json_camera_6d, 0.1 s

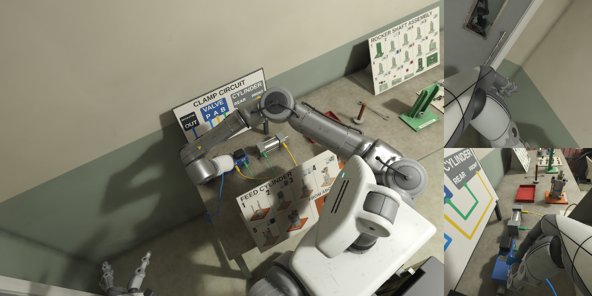R -10 52 1130, -18 6 98, 95 -23 19, 0, tips 18 39 122, 19 61 123, 7 49 67, -11 47 59. L -271 321 769, -19 -56 81, 95 -32 1, 104, tips 9 10 133, 25 -112 135, 6 -113 135, -11 -113 131. Base. Camera 1990, -17 -55 -82
{"right": {"position": [-0.010, 0.052, 1.130], "rotation": [-0.239, -0.971, 0.012, 0.954, -0.233, 0.187], "gripper": 0.000, "thumb": [0.018, 0.039, 0.122], "index": [0.019, 0.061, 0.123], "middle": [0.007, 0.049, 0.067], "ring": [-0.011, 0.047, 0.059]}, "left": {"position": [-0.271, 0.321, 0.769], "rotation": [-0.253, -0.767, -0.590, 0.948, -0.318, 0.007], "gripper": 0.104, "thumb": [0.009, 0.010, 0.133], "index": [0.025, -0.112, 0.135], "middle": [0.006, -0.113, 0.135], "ring": [-0.011, -0.113, 0.131]}, "base": [0.000, 0.000, 0.000]}

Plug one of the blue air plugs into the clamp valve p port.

{"right": {"position": [0.012, 0.086, 1.167], "rotation": [-0.340, -0.940, 0.017, 0.937, -0.337, 0.097], "gripper": 0.000, "thumb": [0.020, 0.049, 0.118], "index": [0.021, 0.052, 0.118], "middle": [0.007, 0.049, 0.068], "ring": [-0.011, 0.047, 0.060]}, "left": {"position": [-0.271, 0.322, 0.769], "rotation": [-0.251, -0.767, -0.590, 0.949, -0.317, 0.008], "gripper": 0.104, "thumb": [0.009, 0.010, 0.133], "index": [0.025, -0.112, 0.135], "middle": [0.006, -0.113, 0.135], "ring": [-0.011, -0.113, 0.131]}, "base": [0.000, 0.000, 0.000]}
